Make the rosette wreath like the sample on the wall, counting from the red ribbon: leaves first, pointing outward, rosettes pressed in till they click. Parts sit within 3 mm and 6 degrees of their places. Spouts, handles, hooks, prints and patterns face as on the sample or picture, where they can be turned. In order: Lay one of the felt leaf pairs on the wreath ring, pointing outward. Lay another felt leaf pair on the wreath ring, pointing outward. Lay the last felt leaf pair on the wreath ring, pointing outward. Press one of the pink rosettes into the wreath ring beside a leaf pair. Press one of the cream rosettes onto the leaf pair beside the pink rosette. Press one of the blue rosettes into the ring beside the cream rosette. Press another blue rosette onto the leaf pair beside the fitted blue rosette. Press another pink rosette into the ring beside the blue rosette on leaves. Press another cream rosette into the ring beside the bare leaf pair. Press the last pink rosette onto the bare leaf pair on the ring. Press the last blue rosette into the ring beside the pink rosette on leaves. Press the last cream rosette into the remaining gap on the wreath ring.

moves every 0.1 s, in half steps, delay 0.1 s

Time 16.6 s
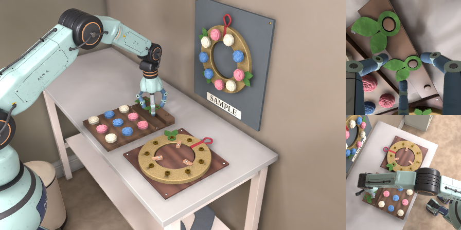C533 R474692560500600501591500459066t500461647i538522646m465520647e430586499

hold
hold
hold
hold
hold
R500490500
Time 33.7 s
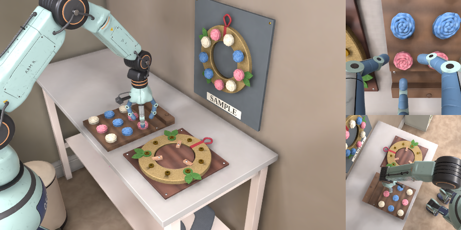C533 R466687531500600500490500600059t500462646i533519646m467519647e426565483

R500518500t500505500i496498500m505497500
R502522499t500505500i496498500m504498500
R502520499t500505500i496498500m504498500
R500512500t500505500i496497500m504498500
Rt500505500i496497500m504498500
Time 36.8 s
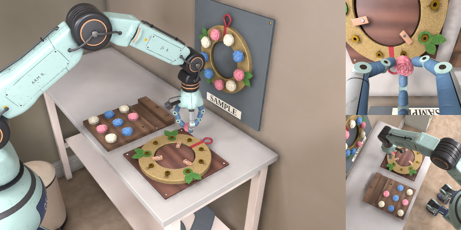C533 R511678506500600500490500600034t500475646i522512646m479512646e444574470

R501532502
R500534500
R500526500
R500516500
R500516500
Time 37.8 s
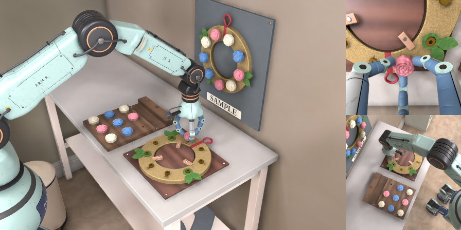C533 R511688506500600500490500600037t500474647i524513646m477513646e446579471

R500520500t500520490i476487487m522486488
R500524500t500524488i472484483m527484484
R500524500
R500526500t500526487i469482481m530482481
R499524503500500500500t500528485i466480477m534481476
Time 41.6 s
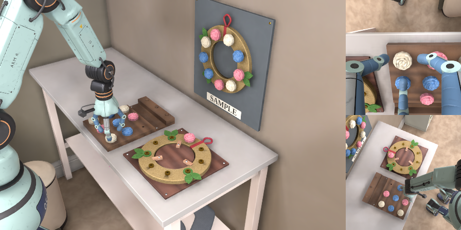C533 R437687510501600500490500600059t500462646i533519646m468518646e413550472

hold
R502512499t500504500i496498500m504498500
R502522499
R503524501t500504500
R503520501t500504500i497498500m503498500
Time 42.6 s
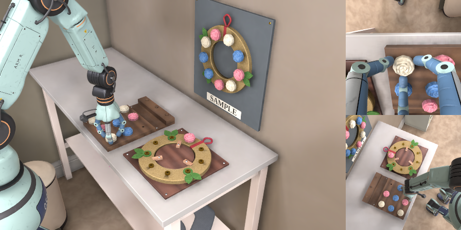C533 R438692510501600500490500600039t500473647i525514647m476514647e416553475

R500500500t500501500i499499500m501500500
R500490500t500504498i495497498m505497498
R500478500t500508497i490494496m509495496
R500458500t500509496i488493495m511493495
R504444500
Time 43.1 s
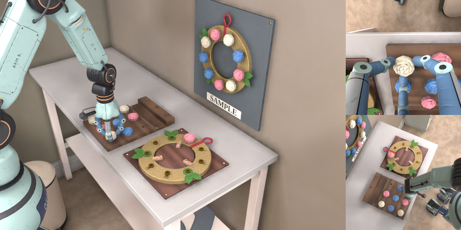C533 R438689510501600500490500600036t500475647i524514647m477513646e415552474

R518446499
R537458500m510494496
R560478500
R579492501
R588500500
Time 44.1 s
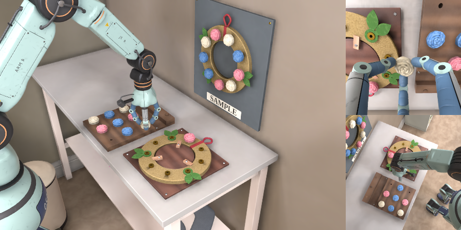C533 R474677510500600500490500600033t500476646i521513646m479512646e424555469

R588500500t500508497i492494496m507495497
R578500499
R557500499
R535500501
R514500501
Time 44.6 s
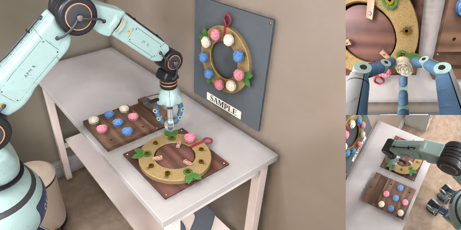C533 R494677510500600500490500600032t500476646i521512646m479512646e434564471

Rt500504498i497496498m504497498
hold
hold
R500512500t500505499
R499526498
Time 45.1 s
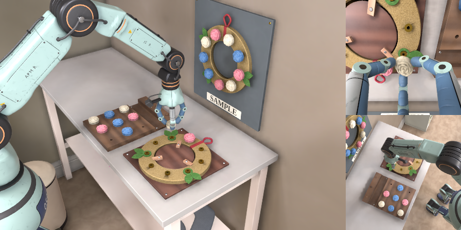C533 R495678510501600500490500600032t500476646i522511645m479512645e435565471

R499534498
R500534500
R500526500i495498498m504496498
R500518500
R500514500
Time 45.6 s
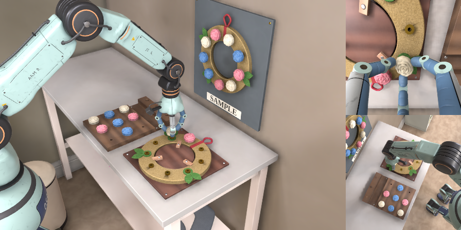C533 R495686510501600500490500600032t500476646i522512645m479511646e438569472

R500512500
R500510500
hold
hold
hold
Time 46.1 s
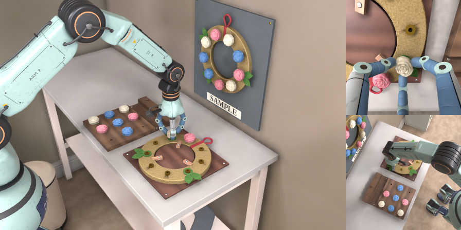C533 R495688510501600500490500600033t500476646i521512645m478511645e439570473

R500510500t500511496i489493496m512493495
R500520500t500519491i480487489m522488488
R500524500t500522488i475484485m526485484
R500522500m526485484
R497522499t500525487i471482482m530483481
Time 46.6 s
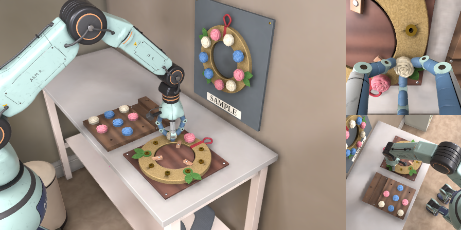C533 R495691510501600500490500600032t500477645i521512645m479511645e440572473

R497522499t500528485i467481477m533482477
R500516500t500530483i464480473m537480473
R500506500
R498500501
R498494501
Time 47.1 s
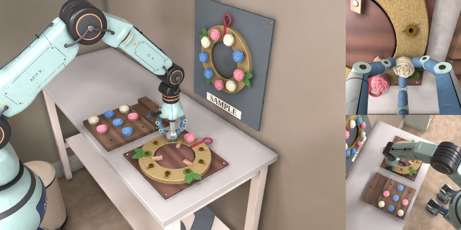C533 R495690510501600500490500600033t500476645i522512645m478512645e440572473

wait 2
R500498500t500524488i470483482m530484481
Rt500509497i489494496m512494496
R500490500t500499500i501500500m499500500
R498480501t500497500i502501500m498501500
R497466499t500496499i503502499m497502499
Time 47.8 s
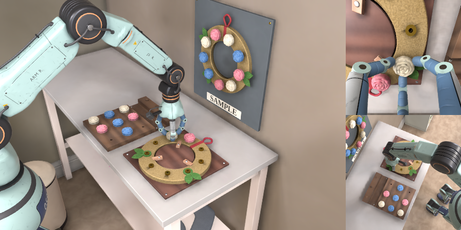C533 R495688510501600500490500600039t500473646i525514646m475513646e439570473

R491460501t500489500i508505500m492506500
R473474506t500490501
R452486513
R426494520
R406500524
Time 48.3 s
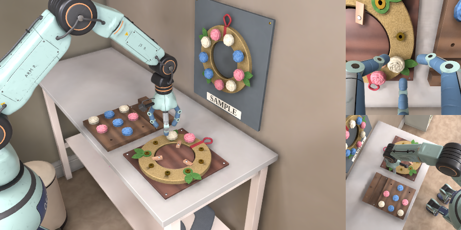C533 R487682512501600500490500600058t500463647i532518646m468518646e434565472

R397508525
R397514525
R404516525
R412518523
R436514516
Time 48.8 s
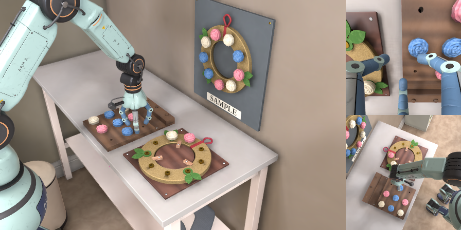C533 R460685519501600500490500600058t500463647i532519646m467518646e423557475

R462508510
R482504505
R496502500
hold
hold
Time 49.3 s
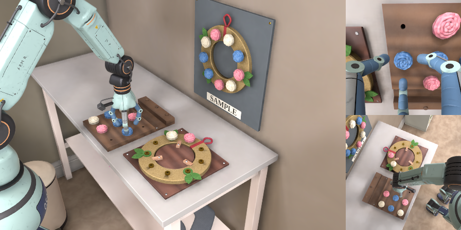C533 R452687520501600500490500600058t500463647i532519646m467518646e420556477

R500510500t500505500i496498500m504498500
R500520500
R500524500t500505500i496498500m504498500
R500520500t500505500i496498500m504498500
R500514500t500505500i496498500m504498500
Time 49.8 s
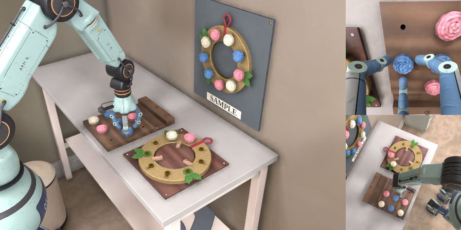C533 R452691520500600500490500600049t500468647i528517646m471516646e421558479

Rt500505500i496498500m504498500
Rt500505500i496498500m504498500
Rt500505500i496498500m504498500
Rt500501500i500499500m500500501
Rt500503498i496497498m504497498
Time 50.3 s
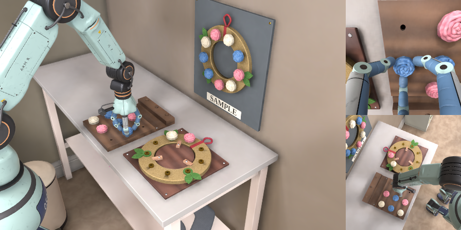C533 R452692520501600500490500600038t500474647i524515647m476514647e422559480

R500490500t500506497i492495496m509495496
R502478499t500509496i489494495m511493495
R502458499t500508497i490494496m510494496
R503444498
R513446490
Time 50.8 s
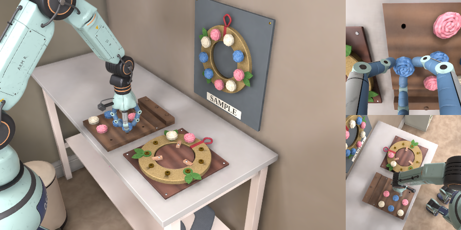C533 R452683520501600500490500600035t500475646i523513645m477513646e418554476

R527458482i491495497
R546476471
R560492461
R569498456
R571500455
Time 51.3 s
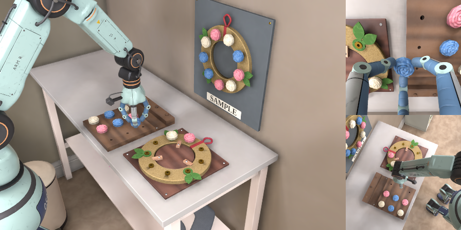C533 R466677512500600501490499600034t500475646i522513645m478513645e421553469

R567500457
R559500462
R543500471
R525500483i494494497m507495497
R512500493
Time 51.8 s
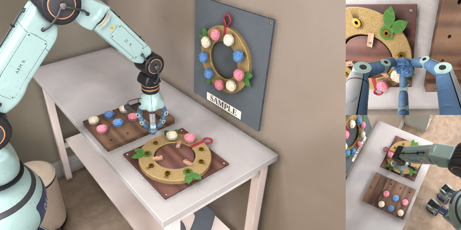C533 R479677503500600500490500600033t500476646i521513645m479513645e427556466

hold
hold
hold
R500512500
R500524500
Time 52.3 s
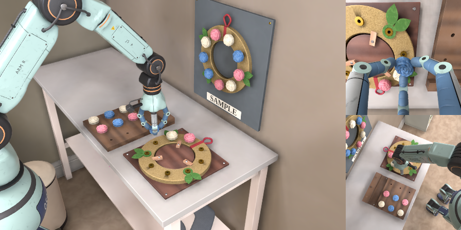C533 R480678502501600500490500600032t500476646i522512645m479512645e428556466

R499532498m506494497
R497534499
R498526501
R500516500
R500516500
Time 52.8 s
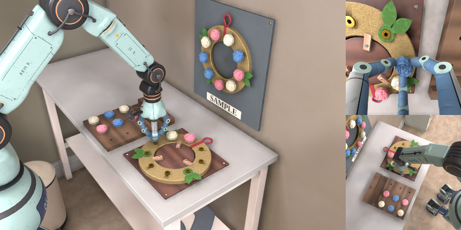C533 R480685502501600500490500600032t500476646i521511645m479511645e430559468

R500516500
Ri494497498
hold
hold
R499500498
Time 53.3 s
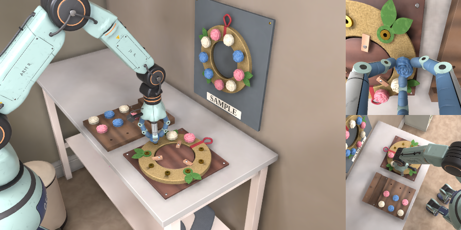C533 R480687502501600500490500600031t500477645i521511644m479511645e431561469

R499492498
R499492498
R497496499t500504499i497498500m503497499
R497508499
R500516500i497498499
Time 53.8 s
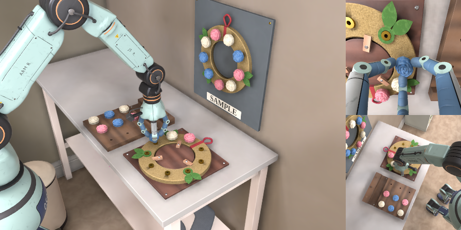C533 R479686502501600500490500600032t500476646i521512646m478511645e431560468

R502512499
Rt500505498i496497498m505497498
Rt500506498i495497498m506496498
Rt500507498i494496498m507496498
hold
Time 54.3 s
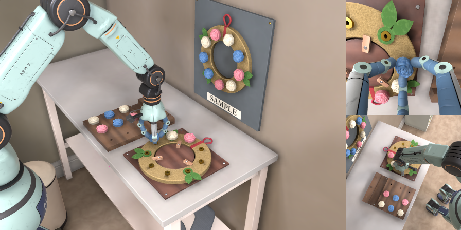C533 R479687502501600500490500600031t500477645i521512645m478511645e431560468

R498498501
R500492500t500506498
R504492502
R505496504t500503499i497497500m503497499
R504508502i497497499
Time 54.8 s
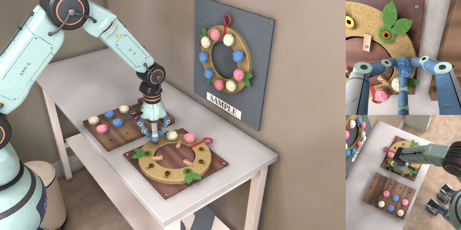C533 R480686502501600500490500600031t500477646i521512645m479512645e431560468

R502516499
R500512500m504497498
hold
hold
hold
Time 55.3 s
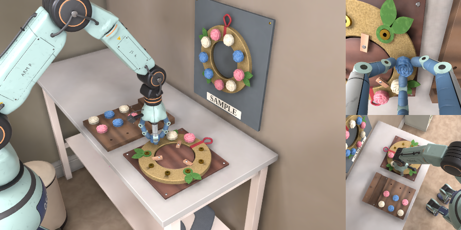C533 R480688502501600500490500600032t500476646i522512646m478511645e432561469

R500510500t500510496i489494495m511493495
R500520500t500518492i479488489m521488489
R500522500t500522489i475486485m525485485
R500520500i474485485m526485485
R500522500t500524486i471484481m529484481
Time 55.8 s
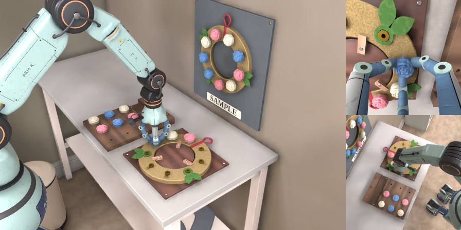C533 R480691502501600500490500600031t500477645i521512645m478511645e433563470

Rt500527485i467481477m533482478
R500514500t500530483i464480474m536481474
R500504500
R500498500
R500494500m536480474
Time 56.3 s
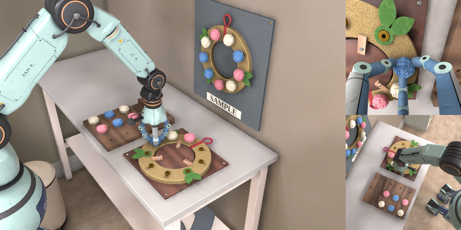C533 R480691502501600500490500600033t500477645i522512645m478512645e433563470

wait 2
R501498502t500524488i470483481m529484482
Rt500508497i489494496m511494496
R500490500t500499500i500501500m499501500
R500480500t500497500i502501500m498502500
R498466501t500496499i503502499m497502499
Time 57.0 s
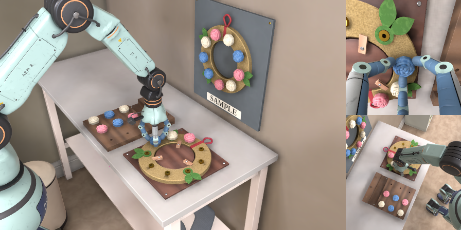C533 R480689502500600500490500600038t500474646i525514647m475513646e433562469

R493460504t500489500i508505499m491506500
R481472515i508505501m492505501
R467484531t500493501i505503501
R448492546
R432500558
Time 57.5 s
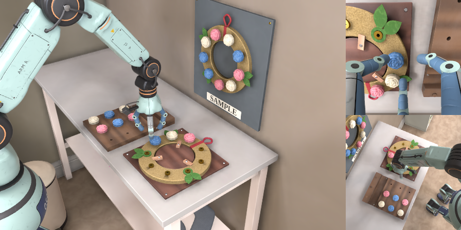C533 R475682507501600500490500600058t500463646i532518647m468518646e428557469

R425502562
R424502564m500501500
R427508565
R425512566
R429516561
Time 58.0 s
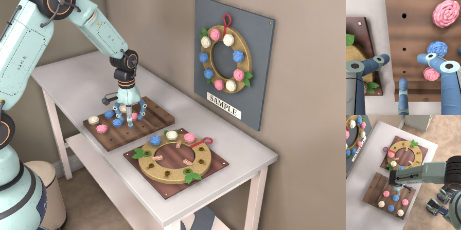C533 R452683526501600500490500600059t500462647i532518647m468519646e418556479

R436518553
R453516539
R473510525
R486504512
hold
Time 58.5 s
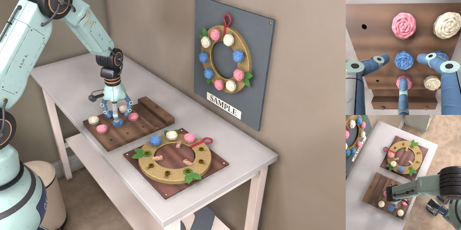C533 R441687536501600500490500600059t500462647i532518647m468519646e415558485

hold
hold
R502510499t500505500i496498500m504498500
R502520499
R502524499500498500500t500505500i496498500m504498500
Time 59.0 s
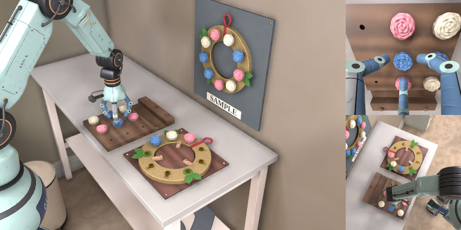C533 R441688536500600500490500600054t500465647i531517647m469518646e415559486

R500520500t500505500i496498500m504498500
R500514500t500505500i496498500m504498500
Rt500505500i496498500m504497500
Rt500505500i496497500m504497500
R500500500t500505500i496497500m504497500
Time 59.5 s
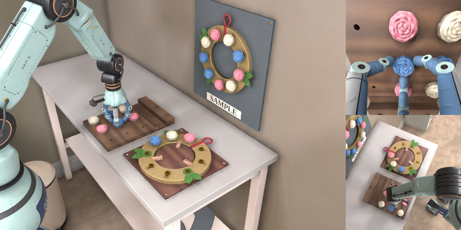C533 R441692536500600500489500599040t500473647i525515647m475515646e417561488

Rt500501500i499500500m500499500
R500500500t500503498i495497498m504497498
R500490500t500507497i491495496m509495496
R500478500t500509496i489493495m511494495
R500458500t500508497
R502444496m510495497
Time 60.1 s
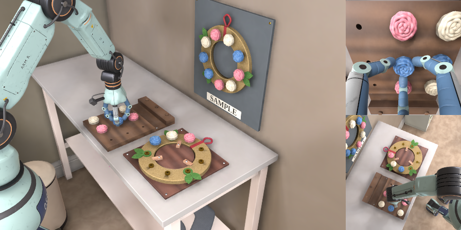C533 R441690536501600500489500599036t500475646i523513646m477513646e416560486

R512444484
R521458467m509495497
R533476449
R543492434
R551498424
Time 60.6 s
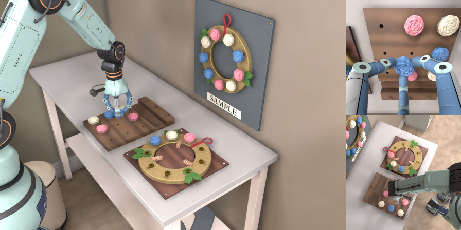C533 R445678529501600501489499599034t500475646i522513646m478513646e414553477

R554500418
R554500421
R552500422m507494497
R553500419
R551500420
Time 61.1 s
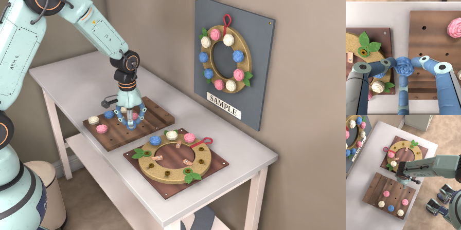C533 R460677507500600501489499599033t500475646i521512645m479513645e418550467

R549500425
R545500433t500508497i493495497
R532500452
R519500473
R507502489
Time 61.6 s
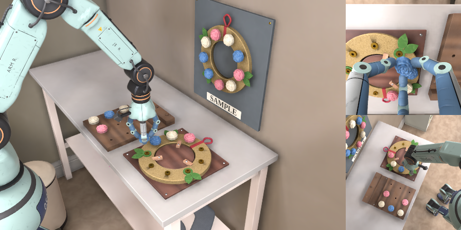C533 R473677488500600501490499599032t500476646i521512645m479512645e423550459

Rt500506498i495496498m505496498
R500500500t500504499i497497499m503497499
hold
R500502500
R500512500m504497498
R499524498
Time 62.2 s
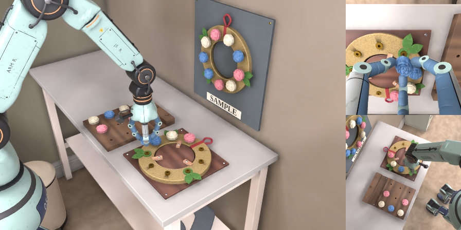C533 R473678487501600500489500599033t500476646i522512646m478512646e423550459

R499530498
R499530498
R500526500
R500518500
R500516500
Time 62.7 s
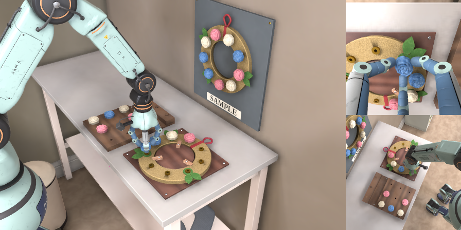C533 R473685487501600500489500599033t500476646i522512646m478512646e427554461

R500514500
R500508500
hold
hold
R500510500t500507497i493496497m507495497
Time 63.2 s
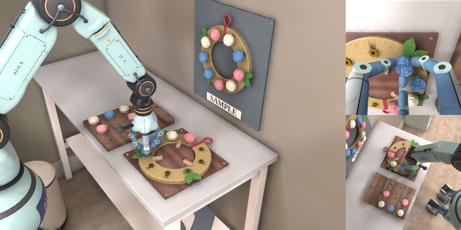C533 R473688487501600500489500599033t500476646i522512646m478512645e428555461

R500520500t500515494i484490492m516490492
R500524500t500522489i475485485m525484485
R500522500i475485485m526484484
R500522500t500524487i471482481m529482481
R500522500t500527485i467481477m533481477
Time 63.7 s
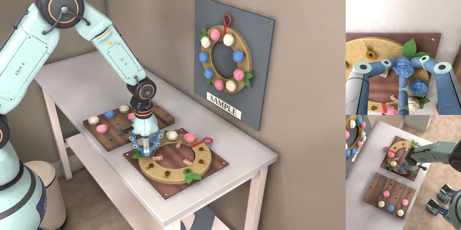C533 R473691487501600500489500599032t500477645i521512645m478512645e430557462

R500514500t500530483i464479473m536480474
R500504500
R500498500
R500492500
hold
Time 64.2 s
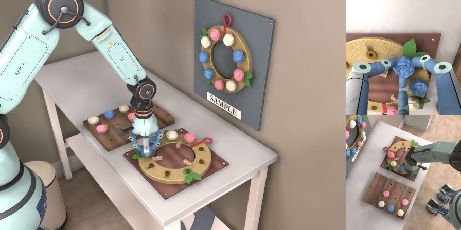C533 R473690487501600500490500599033t500477645i522512645m478512645e430557462

hold
R500496500t500523488i470483481m530483481
Rt500508497i489494496m511494496
R500488500t500499500i501500500m499500500
R500478500t500497500i502501500m498501500
R498466501t500496499i503502499m497502499
R493462504t500489500i508505499m492505500
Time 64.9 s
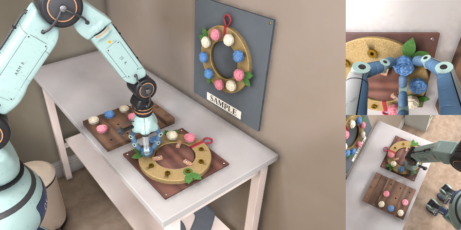C533 R473688487501600500490500599039t500474646i525514646m476513646e429555462

R481474515t500490501i508505501m492505501
R468486528
R449494543t500497501
R434498554m499501500
R428500560
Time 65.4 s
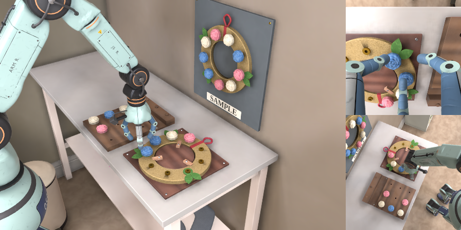C533 R464682495501600500489500599058t500463646i533519647m468518647e420550463

R426502561
R425502562
R427502562
R427506562
R428512560
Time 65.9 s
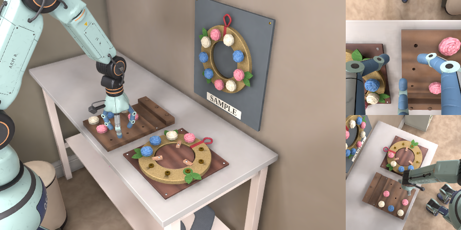C533 R444682511501600500490500599059t500462647i533519647m467518646e413549471

R429518557
R438520552
R455514538
R474508522
R489504509
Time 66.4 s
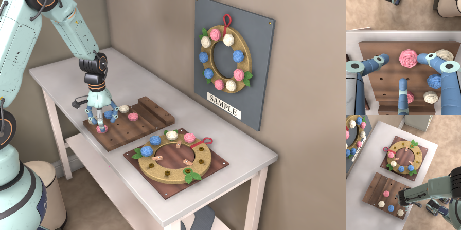C533 R428686524501600500490500599059t500462647i533519647m467518646e409552479

R498502504
hold
hold
R500510500t500505500i495497500m504498500
R500520500
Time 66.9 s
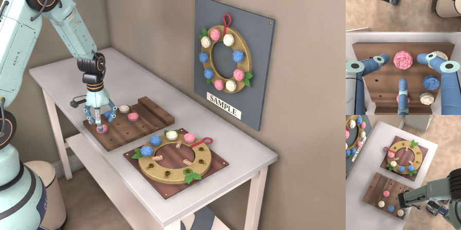C533 R427687526501600500490500599059t500462647i533519647m467518646e409553481

R500524500t500505500i495497500m504498500
R500520500t500505500i495497500m504498500
R500514500t500505500i495497500m504498500
Rt500505500i495497500m504498500
Rt500505500i495497500m504498500
